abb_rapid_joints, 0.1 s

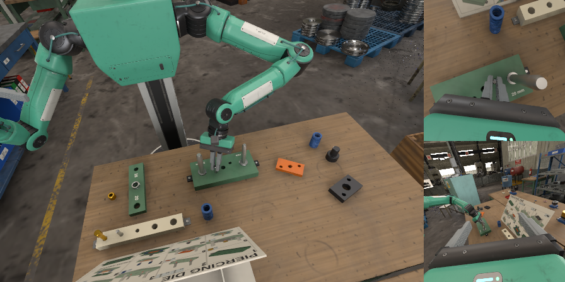R joints 27 38 16 122 -74 81 -25, 498 -273 418, 37 91 -16, 93 -38 2, 110. L joints 58 55 -80 123 -130 66 41, 517 191 60, 37 -21 -91, -50 -86 0, 9. Torso joints 699. Base. Camera 963 132 697, -67 9 -74, 21 97 -8
T_ROB_R: MoveAbsJ [26.7,37.6,16.2,121.6,-74.4,80.9,-24.6], vmax, fine, tool0;
T_ROB_R: g_MoveTo 110.0;
T_ROB_L: MoveAbsJ [58.0,55.2,-79.9,123.0,-130.3,66.4,40.8], vmax, fine, tool0;
T_ROB_L: g_MoveTo 8.5;
Set_torso [699.0];
Set_base [0.0,0.0,0.0];

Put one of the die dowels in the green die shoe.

T_ROB_R: MoveAbsJ [27.1,37.7,15.8,121.4,-74.5,80.8,-24.5], vmax, fine, tool0;
T_ROB_L: MoveAbsJ [57.0,54.6,-80.6,121.4,-130.8,65.7,40.4], vmax, fine, tool0;
T_ROB_L: g_MoveTo 0.0;
Set_torso [697.8];
Set_base [0.0,0.1,0.0];
